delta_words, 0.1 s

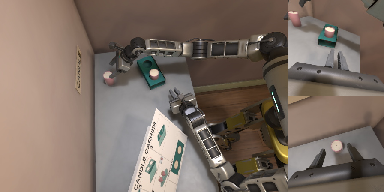R -200 879 614, -67 74 -4, -6 0 100, 69. L 98 925 510, -34 38 86, 92 -2 38, 13. Base. Camera 994, -4 88 47, 100 5 0

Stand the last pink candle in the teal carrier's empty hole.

R left 8 down 14 near 1 L right 0 B500500500
